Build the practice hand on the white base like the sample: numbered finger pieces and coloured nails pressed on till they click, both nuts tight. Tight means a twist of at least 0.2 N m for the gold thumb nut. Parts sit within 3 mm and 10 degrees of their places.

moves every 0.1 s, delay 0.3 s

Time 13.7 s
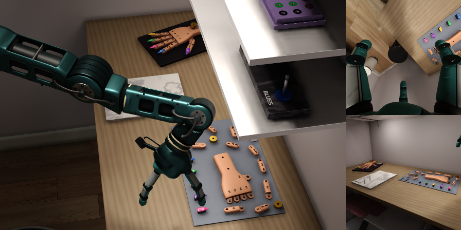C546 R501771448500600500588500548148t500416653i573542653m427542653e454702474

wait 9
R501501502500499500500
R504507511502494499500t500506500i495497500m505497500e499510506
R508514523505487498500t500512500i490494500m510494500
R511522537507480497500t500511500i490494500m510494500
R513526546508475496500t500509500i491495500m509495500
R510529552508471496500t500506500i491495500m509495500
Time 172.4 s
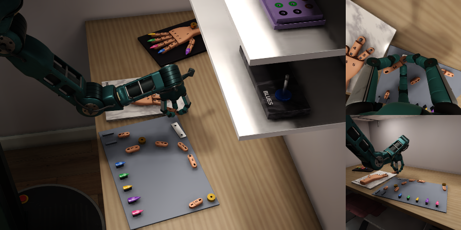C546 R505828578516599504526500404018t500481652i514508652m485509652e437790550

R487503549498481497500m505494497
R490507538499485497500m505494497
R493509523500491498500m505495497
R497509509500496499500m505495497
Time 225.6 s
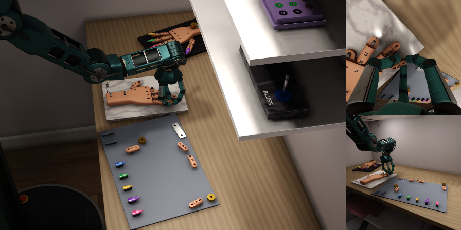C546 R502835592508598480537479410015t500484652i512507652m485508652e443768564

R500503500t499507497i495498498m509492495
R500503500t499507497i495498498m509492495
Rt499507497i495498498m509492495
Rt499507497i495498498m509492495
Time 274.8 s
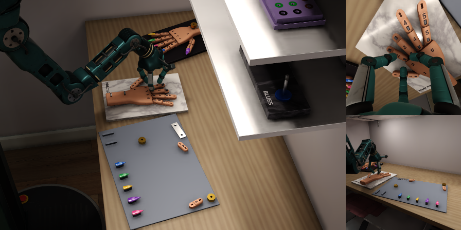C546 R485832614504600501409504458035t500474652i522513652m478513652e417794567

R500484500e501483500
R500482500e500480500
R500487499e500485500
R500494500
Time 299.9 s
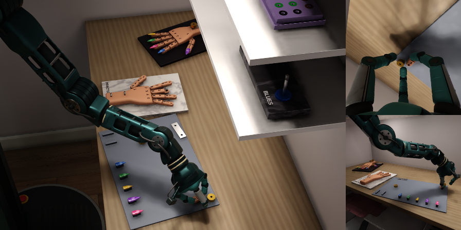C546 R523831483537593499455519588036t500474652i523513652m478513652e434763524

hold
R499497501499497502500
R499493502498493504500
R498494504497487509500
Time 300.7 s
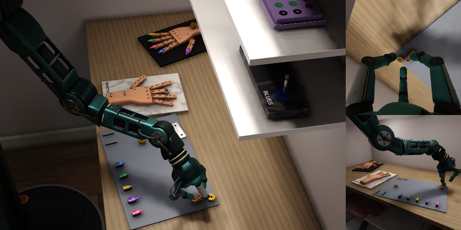C546 R522828485528596501442516579036t500474652i523513652m478513652e436762523

R498499504500487508500
R498500502500493505500
hold
hold
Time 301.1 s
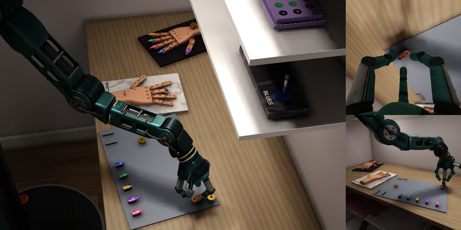C546 R520828487509600503419506559036t500474652i523513652m478513652e441757521

hold
R500502500
R500507500e500507500
R500512500e499513500
R500511500e499513500
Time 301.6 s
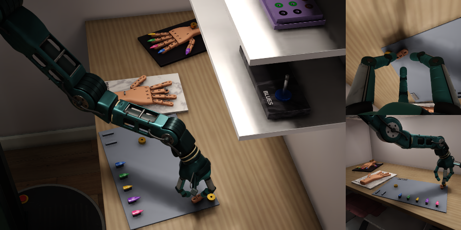C546 R520828488506600503417504555036t500474652i523513652m478513652e442756521

hold
R500501500
hold
hold
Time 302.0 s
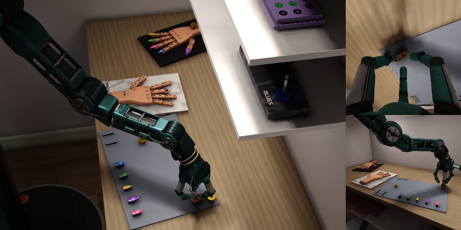C546 R520832487506600503417504555036t500474652i523513652m478513652e442761521

hold
R500505500
R500511500
R500513500500499500500
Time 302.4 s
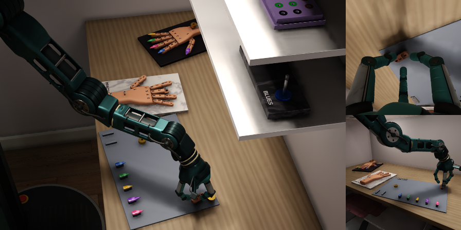C546 R520832487506600503417504555036t500474652i523513652m478513652e442760520

R500512500
R499509500
R499507500
hold
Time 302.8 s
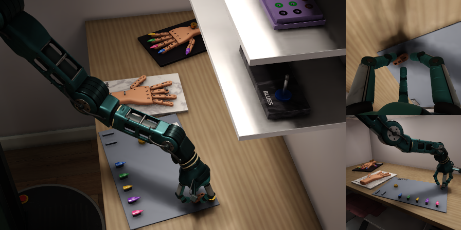C546 R520837487506600503416504555036t500474652i523513652m478513652e444758520

hold
hold
Rt500505500i496498500m504498500
hold
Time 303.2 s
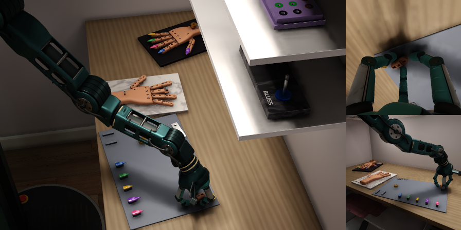C546 R520839487506600503416504555036t500474652i523513652m478513652e445758519

Rt500505500i496498500
Rt500505500i496498500m504498500
Rt500505500i496498500m504498500
Rt500505500i496498500m504498500
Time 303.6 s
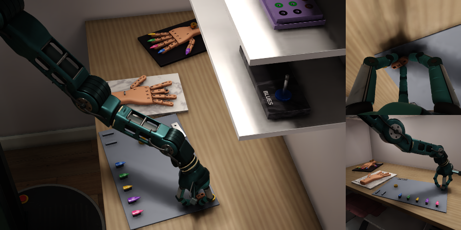C546 R520839487506600503416504555029t500478652i520511652m480511652e445758519

Rt500500499i496497500m499500500
Rt500503498i496498498m504498498
Rt500506497i492496496m508495496
Ri495497497
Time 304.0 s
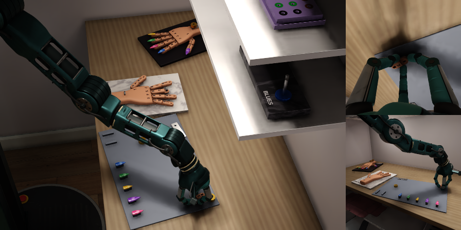C546 R520839487506600503416504555022t500482653i517510653m483510653e445758519

Rt500504499i497498498m505497498
Rm505497498
R500498500
R500494500t500505498m505496497
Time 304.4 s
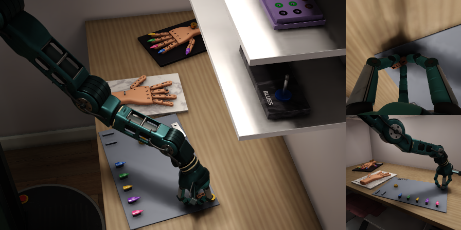C546 R520839487506600503416504555019t500482652i515509652m484509652e445758519

R500488500m505496497
R500483500i496498498m506496497
R499486501
R500493500m506496497
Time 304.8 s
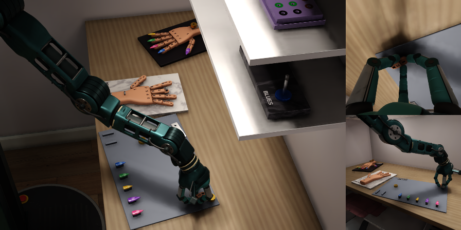C546 R520837487506600503416504555019t500482652i515509652m484509652e444758520

Rm506495497
R500500500m506495497
Rm506495497
Rt500506497i496497498m506495497
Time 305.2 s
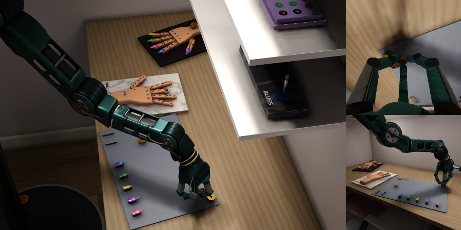C546 R520832487506600503416504555019t500482652i515509652m484509652e442761520

R500493500m506495497
R500481501500501500500i495497498m506494497
R499472509501507501500m507494497
R497468522501518502500m507494497
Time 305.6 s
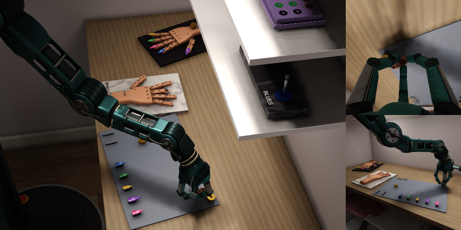C546 R519831488506600503416504555019t500483652i515509652m484509652e442761521

R496475534500527503500m507494497
R495488541500532504500m507494496
R496496543500534503500m507494496
R496499542499535503500m507494496
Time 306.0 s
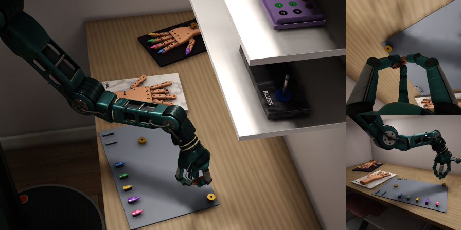C546 R519820494505600503428502569019t500483652i515508652m484509652e440763524

R496500537499531503500m506494496
R497500529500524502500m506494496
R498500518500515502500m506494496
R499500508500506501500m506494497
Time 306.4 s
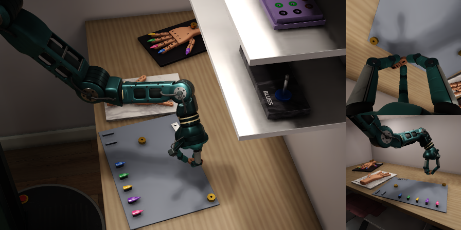C546 R517818512502600500470500595019t500483652i515508652m484509652e444763535

Rm506493497
Rm506493497
Ri496497498m507493497
Rm507493496
